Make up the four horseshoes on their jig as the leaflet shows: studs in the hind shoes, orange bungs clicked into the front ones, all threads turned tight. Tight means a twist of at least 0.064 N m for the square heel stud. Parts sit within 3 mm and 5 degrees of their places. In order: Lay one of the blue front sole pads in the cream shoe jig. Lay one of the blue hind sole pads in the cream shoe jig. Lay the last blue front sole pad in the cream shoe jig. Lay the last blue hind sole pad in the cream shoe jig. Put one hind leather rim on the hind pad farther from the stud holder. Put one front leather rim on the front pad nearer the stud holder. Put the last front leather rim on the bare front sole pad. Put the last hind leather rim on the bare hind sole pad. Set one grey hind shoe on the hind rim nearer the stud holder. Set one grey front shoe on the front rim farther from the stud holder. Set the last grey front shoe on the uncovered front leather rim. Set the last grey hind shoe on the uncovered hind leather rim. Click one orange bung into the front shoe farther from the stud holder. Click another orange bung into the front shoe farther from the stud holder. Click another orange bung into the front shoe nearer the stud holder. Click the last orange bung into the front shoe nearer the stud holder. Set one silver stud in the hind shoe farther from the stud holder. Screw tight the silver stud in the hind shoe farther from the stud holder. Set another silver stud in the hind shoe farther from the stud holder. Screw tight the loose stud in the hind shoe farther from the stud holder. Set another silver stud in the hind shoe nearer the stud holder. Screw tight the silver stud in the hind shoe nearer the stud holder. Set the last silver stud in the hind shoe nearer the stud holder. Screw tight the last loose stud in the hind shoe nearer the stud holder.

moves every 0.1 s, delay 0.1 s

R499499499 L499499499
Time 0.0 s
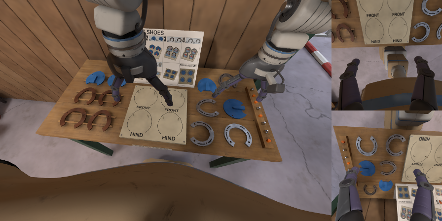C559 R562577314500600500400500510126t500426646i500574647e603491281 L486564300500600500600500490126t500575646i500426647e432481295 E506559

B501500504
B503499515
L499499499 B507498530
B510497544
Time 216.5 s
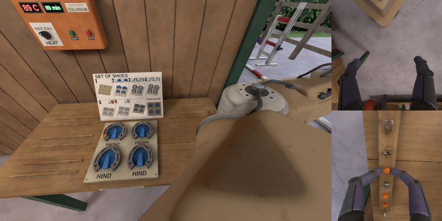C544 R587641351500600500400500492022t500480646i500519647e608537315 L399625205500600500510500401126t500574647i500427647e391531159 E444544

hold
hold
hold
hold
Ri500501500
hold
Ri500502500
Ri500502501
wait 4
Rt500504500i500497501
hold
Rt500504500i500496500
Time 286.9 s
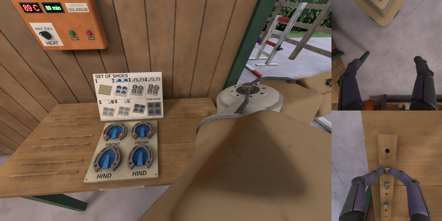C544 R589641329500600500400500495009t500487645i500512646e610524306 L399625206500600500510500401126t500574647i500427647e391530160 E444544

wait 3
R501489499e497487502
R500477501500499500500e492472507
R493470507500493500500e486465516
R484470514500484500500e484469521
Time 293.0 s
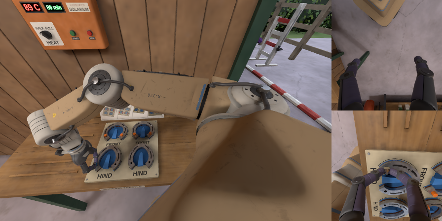C544 R422634306500600500492500600009t500487645i500512646e471538312 L400626205500600500510500401126t500574647i500427647e392531159 E444544

R503501500
R502501500
hold
hold
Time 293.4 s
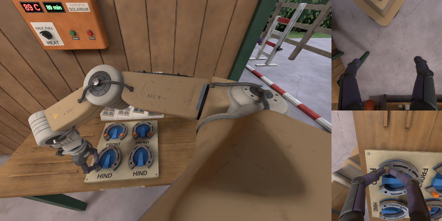C544 R422635306500600500492500600009t500487645i500512646e471538312 L400626205500600500510500401126t500574647i500427647e392531159 E444544

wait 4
R501499501500504500500
R501499501500523500500
R502499500500544500500
R502499500500553500500
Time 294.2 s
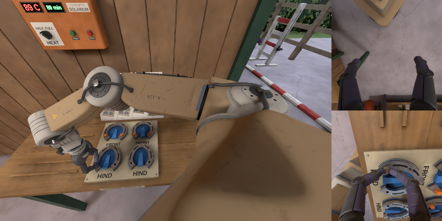C544 R421635306500600500516500599009t500487645i500512646e471540312 L400626205500600500510500401126t500574647i500427647e392531159 E444544

R502499500500556501500
R503499500500556501500
R503499500500555500500
R503499500500555500500
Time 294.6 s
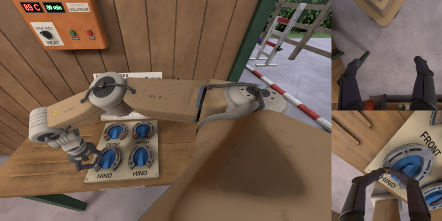C544 R421635306500600500584500554009t500487645i500512646e471545312 L400626205500600500510500401126t500574647i500427647e392531159 E444544

R503499500500555500500e499504495
R503499500500555500500
R503499500500556500500e499501496
R504499500500555500500e499499498
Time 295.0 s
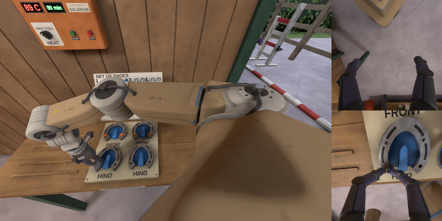C544 R421636306500600500596500473009t500487645i500512646e471546312 L400626205500600500510500401126t500574647i500427647e392531160 E444544

R504499500500556500500e499500497
R503499500500556500500e499500495
R503499500500556500500
R503499500500555500500e500502496
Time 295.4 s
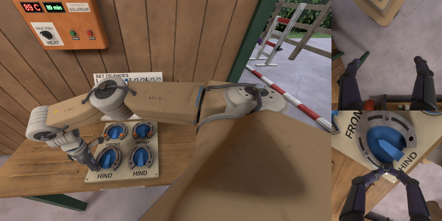C544 R421635306500600500544500410009t500487645i500512646e471546311 L400626205500600500510500401126t500574647i500427647e392531159 E444544

R503499500500555500500
R503499500500556500500e500501496
R503499500500555501500
R503499500500556501500e499501499
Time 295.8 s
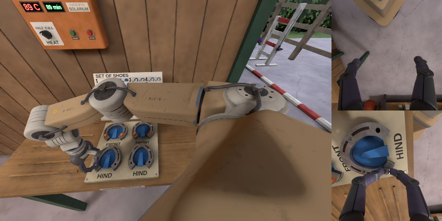C544 R421635306500600501463501407009t500487646i500512646e471546311 L400625205500600500510500401126t500574647i500427647e392530159 E444544

R503499500499556500500e499500496
R502499499499556500500e499500495
R502499500500556500500
R503499500500556500500e499501498
